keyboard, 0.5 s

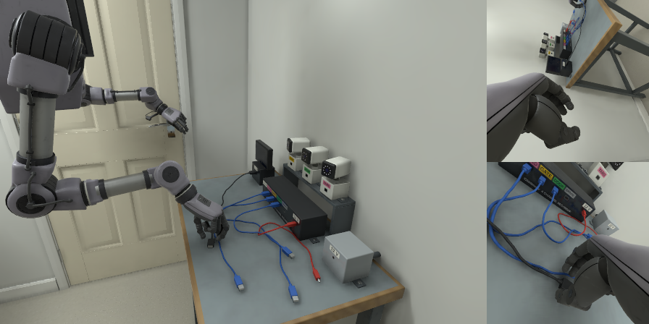R -96 489 642, 1 100 -9, 100 -1 -3, 31, tips 15 23 124, 23 70 125, 5 69 125, -11 40 66, -27 37 59. L -325 362 1361, 51 81 29, -64 13 75, 29, tips 15 -25 124, 22 -69 125, 5 -69 125, -11 -40 66, -27 -38 59. Base. Camera 514, 0 37 93, 100 0 0

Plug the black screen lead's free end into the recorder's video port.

R> a15 f2 s1 x1 L> x1
